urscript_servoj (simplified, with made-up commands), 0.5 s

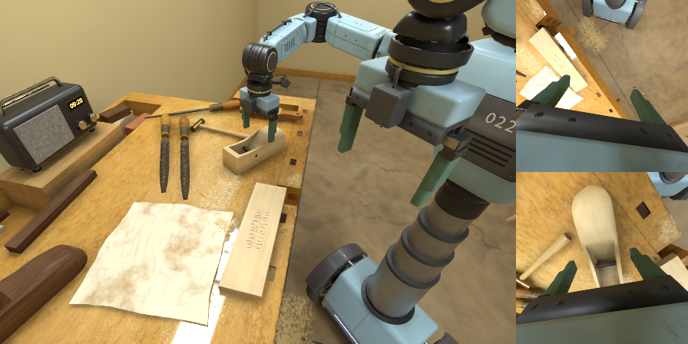R joints 0 96 -6 117 93 -82 13, 328 -455 89, 1 0 -100, -22 98 0, 97. L joints 118 9 -90 80 -63 98 -106, 414 -16 299, 0 0 -100, 0 100 0, 110. Torso joints 304. Camera 692 128 517, -40 -64 -65, -85 52 2
right: servoj([0.0053, 1.6803, -0.1003, 2.0368, 1.6261, -1.4313, 0.2346])
right: rq_move(30)
left: servoj([2.0549, 0.1485, -1.5774, 1.4025, -1.1067, 1.7103, -1.8556])
left: rq_move(0)
set_torso([0.304])

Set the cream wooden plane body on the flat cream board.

right: servoj([0.0404, 1.4922, -0.1947, 2.0117, 1.4324, -1.4597, 0.2441])
right: rq_move(42)
left: servoj([2.0510, 0.1503, -1.5774, 1.4077, -1.1101, 1.7077, -1.8530])
set_torso([0.306])
